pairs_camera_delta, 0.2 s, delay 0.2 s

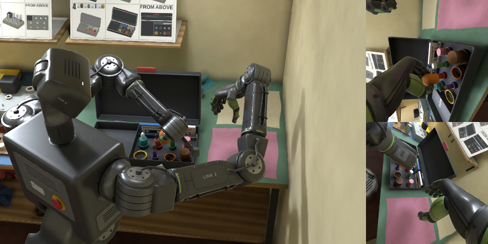R 143 -23 1501, 4 77 64, -74 -41 54, 59, tips 15 10 124, 21 84 125, 4 84 125, -12 85 122, -28 87 109. L -65 46 1560, -55 37 75, -52 55 -65, 28, tips 15 -25 124, 21 -68 125, 4 -66 125, -13 -62 122, -28 -64 109. Base. Camera 1953, -4 -77 -63

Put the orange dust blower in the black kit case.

R: position x=+0 y=+0 z=+0 grip=+1 thumb thumb_x=+0 thumb_y=+0 thumb_z=+0 index index_x=+0 index_y=+0 index_z=+0 middle middle_x=+0 middle_y=+0 middle_z=+0 ring ring_x=+0 ring_y=+0 ring_z=+0 little little_x=+0 little_y=+0 little_z=+0 | L: position x=+14 y=+26 z=+3 rotation rx=-0.7 ry=-6.3 rz=-4.9 grip=-15 thumb thumb_x=+1 thumb_y=-12 thumb_z=-3 index index_x=+0 index_y=+9 index_z=-2 middle middle_x=+0 middle_y=+3 middle_z=-1 ring ring_x=+0 ring_y=-1 ring_z=+0 | base forward=+0 left=+0 turn_left=+0.0
